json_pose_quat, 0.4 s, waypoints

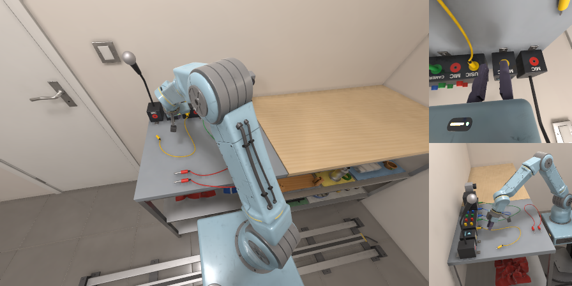R 611 270 84, 45 11 -88, -23 97 0, 22. Camera 17 171 534, 65 -12 -75, -18 -98 0
{"arm": {"position": [0.611, 0.270, 0.084], "rotation": [0.239, -0.113, 0.964, 0.029], "gripper": 0.022}}

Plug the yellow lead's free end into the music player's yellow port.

{"arm": {"position": [0.552, 0.356, 0.054], "rotation": [0.238, -0.244, 0.938, 0.062]}}
